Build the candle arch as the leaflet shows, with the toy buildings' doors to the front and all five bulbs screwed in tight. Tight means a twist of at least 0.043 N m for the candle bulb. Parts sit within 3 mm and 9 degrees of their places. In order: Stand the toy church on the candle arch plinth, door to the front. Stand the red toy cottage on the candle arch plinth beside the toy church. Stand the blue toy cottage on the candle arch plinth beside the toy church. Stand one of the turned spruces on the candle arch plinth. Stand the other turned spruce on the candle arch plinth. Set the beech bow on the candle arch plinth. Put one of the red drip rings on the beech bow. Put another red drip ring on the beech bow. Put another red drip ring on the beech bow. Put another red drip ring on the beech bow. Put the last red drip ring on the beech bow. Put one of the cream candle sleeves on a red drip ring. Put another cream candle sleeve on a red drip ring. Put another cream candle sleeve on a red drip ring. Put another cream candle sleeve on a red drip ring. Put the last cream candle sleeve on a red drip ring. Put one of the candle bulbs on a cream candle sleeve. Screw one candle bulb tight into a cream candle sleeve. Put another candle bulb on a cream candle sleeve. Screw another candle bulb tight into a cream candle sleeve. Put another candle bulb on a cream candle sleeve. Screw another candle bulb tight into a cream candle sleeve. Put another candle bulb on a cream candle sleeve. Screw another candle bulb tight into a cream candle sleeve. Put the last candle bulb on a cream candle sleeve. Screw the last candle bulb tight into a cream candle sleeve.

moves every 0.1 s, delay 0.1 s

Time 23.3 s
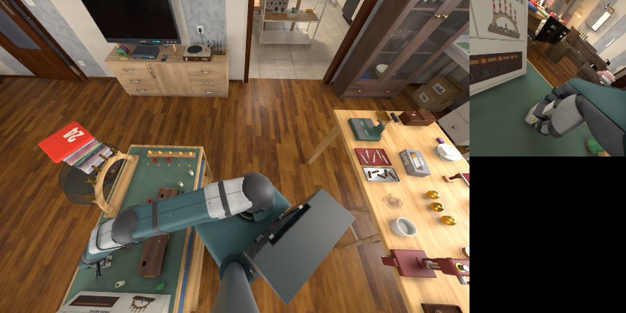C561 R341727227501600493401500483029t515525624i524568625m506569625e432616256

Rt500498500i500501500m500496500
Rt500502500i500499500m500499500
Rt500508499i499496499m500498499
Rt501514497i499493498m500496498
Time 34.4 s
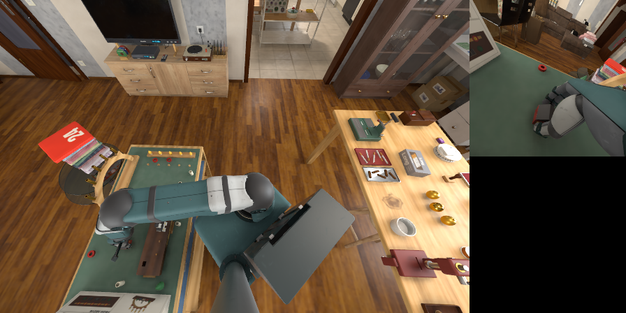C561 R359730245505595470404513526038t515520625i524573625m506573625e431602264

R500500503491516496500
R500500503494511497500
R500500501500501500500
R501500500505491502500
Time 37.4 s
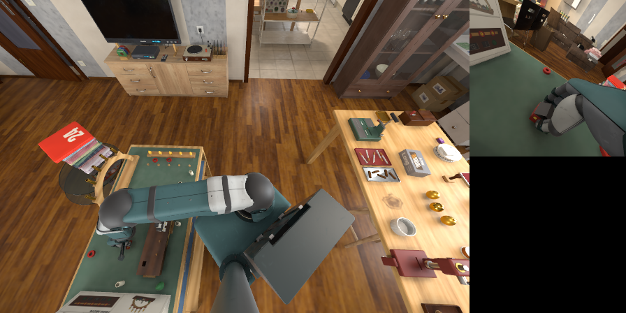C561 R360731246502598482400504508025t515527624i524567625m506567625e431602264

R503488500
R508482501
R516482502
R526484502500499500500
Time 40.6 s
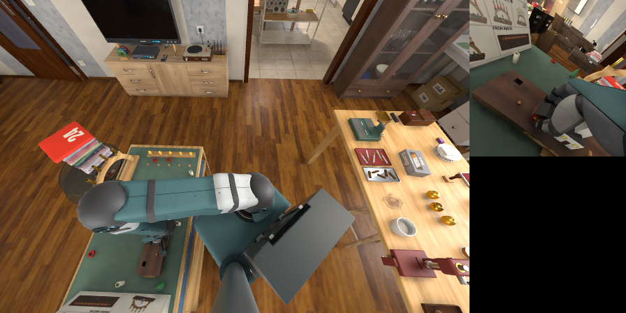C561 R404723249502599483400503503025t515527624i524567625m506567625e437583262

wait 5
Rt500507498i500497499m500497499
Rt500499500i500499500m500499500
Rt500498500i500502500m500502500
Rt500496500i500504500m500504500
Rt500494500i500507500m500507500
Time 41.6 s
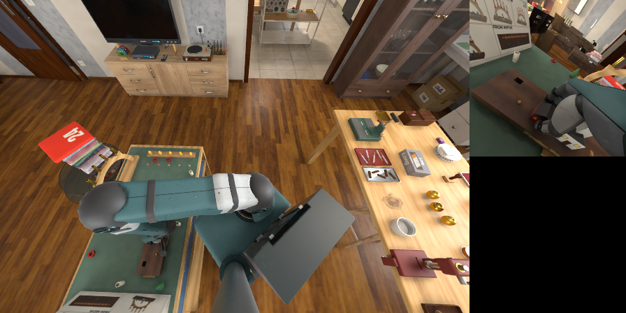C561 R404724249502599483400503503029t515524625i524568626m507568625e436584262

hold
Rt500497500i500503500m500503500
hold
Rt501500500
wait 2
R500488500t500495500i500505500m500506500
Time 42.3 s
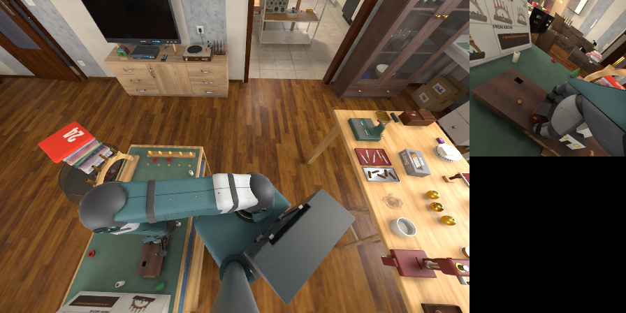C561 R404724249502599483400503503040t515519625i524574625m507574625e436584262

R500475500
R501468501
R502468503i500502500
R504468509501501500500
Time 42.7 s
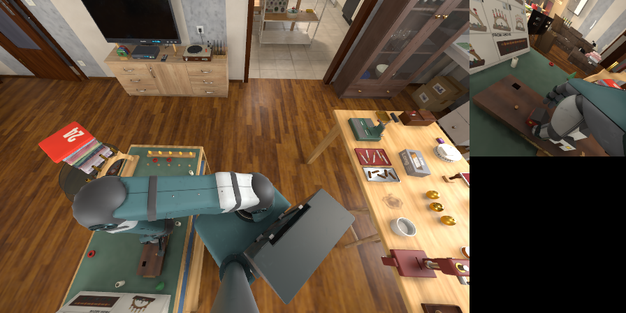C561 R403716249502599483400502503049t515515625i524579625m507580625e439576263

R506468515
R510468521502502500500
R511470525502503500500
R511476526502504500500
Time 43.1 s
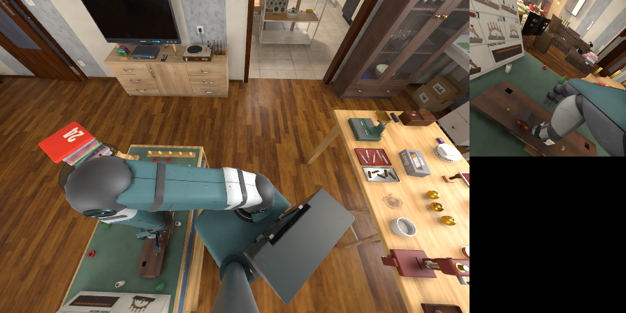C561 R406702255501599485400502505051t515514625i524580625m507580625e447563267

R510483524502503500500
R510492523502503500500
R510500525502504499500
R512509530502505499500
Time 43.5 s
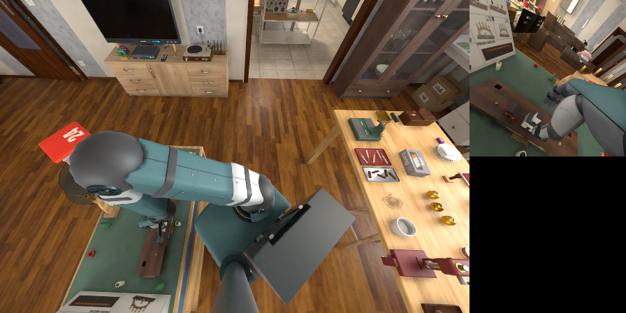C561 R410695265500599487400501510051t515514625i524580625m507580625e452556273

R514516535503505500500
R517521541504506500500
R519524545504508500500
R520525547504509500500
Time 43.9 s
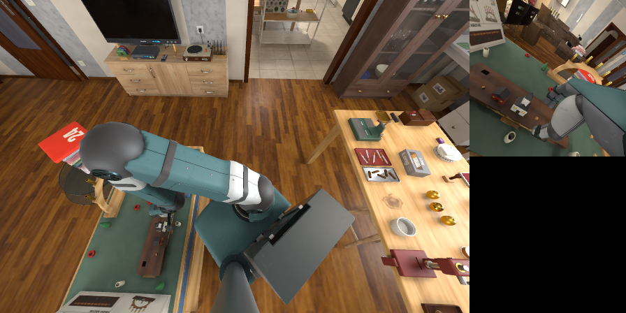C561 R416701278500600491402501517051t515514625i524580625m507580625e448560281

R519525546504509500500
R518523544504509499500
R517521541503509499500
R515518535503507499500
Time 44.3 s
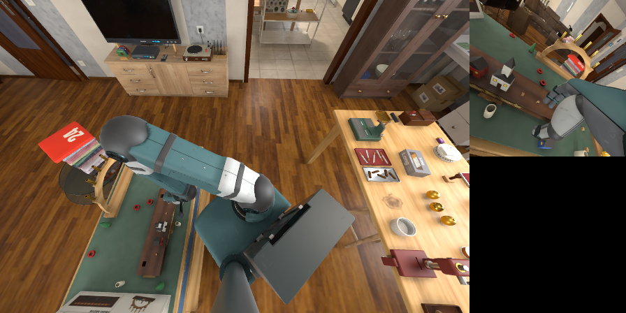C561 R424711296499600496405500530051t515514625i524580625m507580625e443570296

R513515530503506500500
R509511523502505500500
R507508517501504500500
R505504510
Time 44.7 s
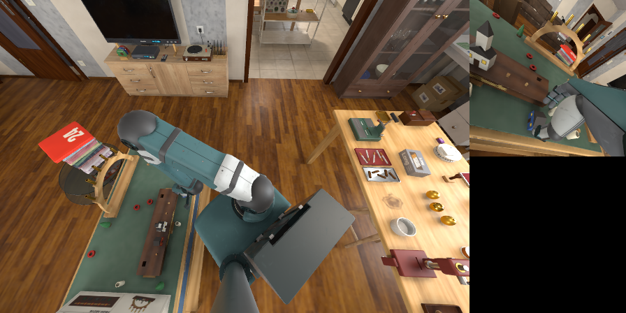C561 R429717308500600499408500539051t515514625i524580625m507580625e443578306

hold
hold
hold
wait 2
R500500500
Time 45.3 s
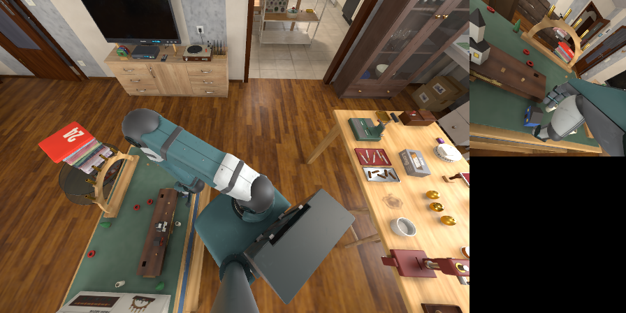C561 R430718310500600500408500540051t515514625i524580625m507580625e443579309

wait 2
R499499502494509500500t500506500i500495500m500495500
R499499503487518501500
R499499504483526502500i500495500m500495500
R500499504482529503500i500498500m500498500
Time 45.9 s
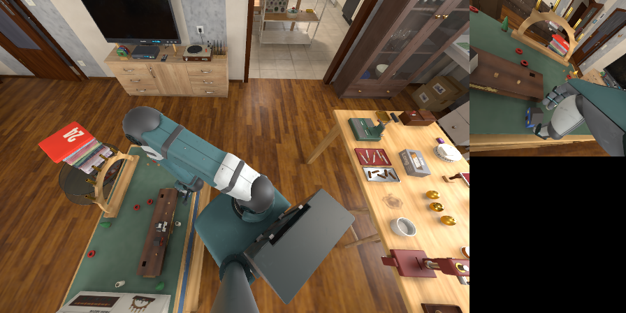C561 R429718311498599489416505555042t515519625i524575626m507576625e444578309

R500499504482530504500t500507499i500496499m500497499
R501499504483531505500t500502500i500498500m500498500
R502500503483531508500t500499500i500499500m500499500
R502501503484530509500i500501500
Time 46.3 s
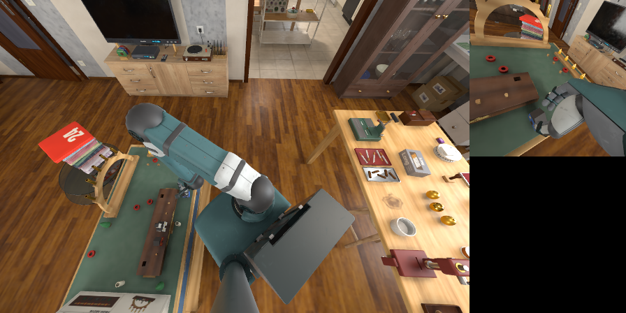C561 R429717311482593468446518582034t515523624i524572625m507573625e445577312

R502503502487527511500
R502504502489524511500
R502506501491519511500
R502509501494514509500
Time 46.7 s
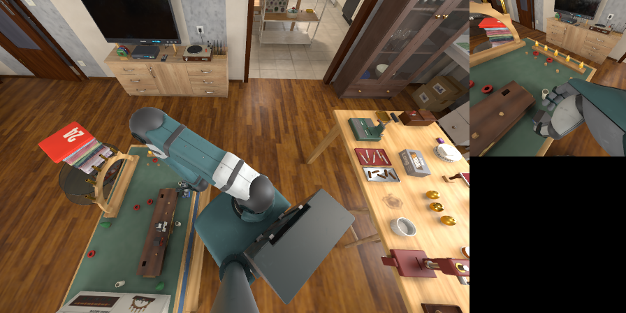C561 R428718312455581463475529593037t515520624i524573625m507573625e444582314

R501517501497508506500
R501524501499503503500
R500526500500501501500
R500522500500499499500
